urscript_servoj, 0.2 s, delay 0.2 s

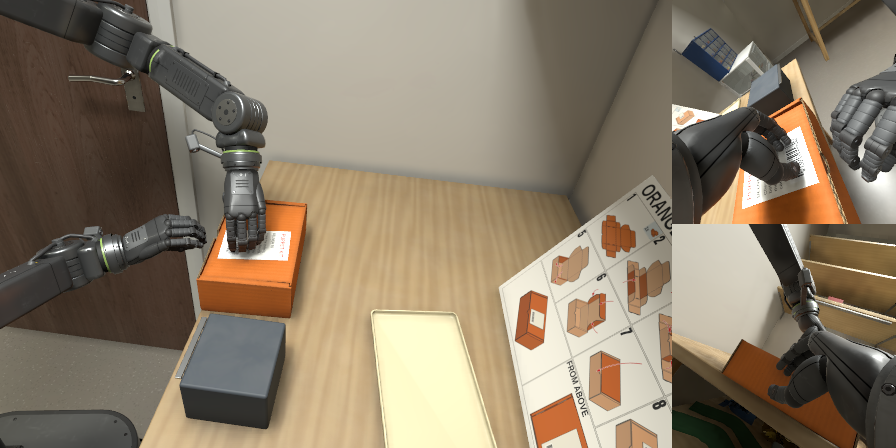R joints 15 2 -79 70 -92 -57 127, 423 149 896, 74 41 -53, 56 5 83, 22, tips 13 22 104, 18 56 105, 3 56 105, -10 57 102, -23 58 92. L joints 52 38 -72 83 91 -55 -50, 502 108 931, -5 0 -100, -14 99 1, 24, tips 13 -21 104, 18 -58 105, 3 -57 105, -11 -58 102, -23 -60 92. Torso joints 864. Base. Camera 594 -519 1442, 9 79 -60, 100 -6 7
servoj([0.2681, 0.0360, -1.3855, 1.2136, -1.6082, -0.9939, 2.2151]) # right
rq_move(186) # right
set_thumb([0.013, 0.022, 0.104]) # right
set_index([0.018, 0.056, 0.105]) # right
set_middle([0.003, 0.056, 0.105]) # right
set_ring([-0.010, 0.057, 0.102]) # right
set_little([-0.023, 0.058, 0.092]) # right
servoj([0.9073, 0.6645, -1.2505, 1.4500, 1.5863, -0.9668, -0.8708]) # left
rq_move(178) # left
set_thumb([0.013, -0.021, 0.104]) # left
set_index([0.018, -0.058, 0.105]) # left
set_middle([0.003, -0.057, 0.105]) # left
set_ring([-0.011, -0.058, 0.102]) # left
set_little([-0.023, -0.060, 0.092]) # left
set_torso([0.864])
set_base([0.000, 0.000, 0.0000])

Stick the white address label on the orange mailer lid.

servoj([0.2818, -0.0108, -1.3891, 1.1363, -1.6115, -0.9884, 2.2452]) # right
rq_move(187) # right
servoj([0.8978, 0.6535, -1.2507, 1.4243, 1.5898, -0.9631, -0.8926]) # left
rq_move(173) # left
set_thumb([0.013, -0.020, 0.105]) # left
set_middle([0.003, -0.060, 0.106]) # left
set_base([0.000, 0.000, -0.0002])
